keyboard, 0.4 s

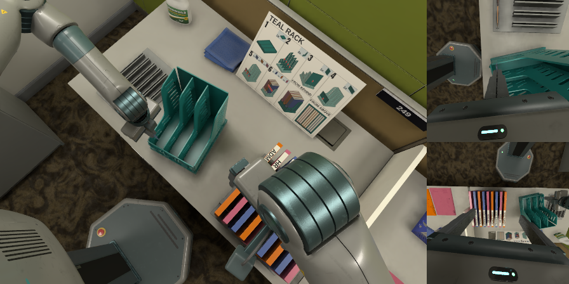R 85 531 19, 0 100 0, -63 0 77, 128. L -216 963 300, 0 100 1, 55 -1 83, 1. Camera 1139, 0 96 27, 100 0 0

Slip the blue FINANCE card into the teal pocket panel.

L> d67 r5 s62 q2 x1
